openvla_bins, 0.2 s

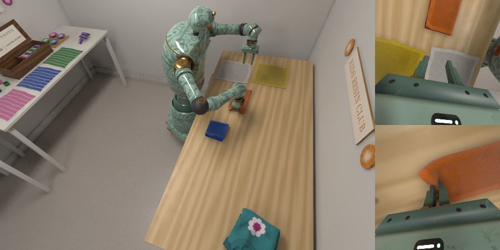R 335 -111 1400, 14 47 87, 36 -84 40, 9. L 429 -445 1452, -2 79 61, -94 -22 26, 43. Base. Camera 1894, -8 -60 -80

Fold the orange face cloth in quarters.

128 127 128 128 128 128 12 128 128 128 128 128 128 99 128 128 128
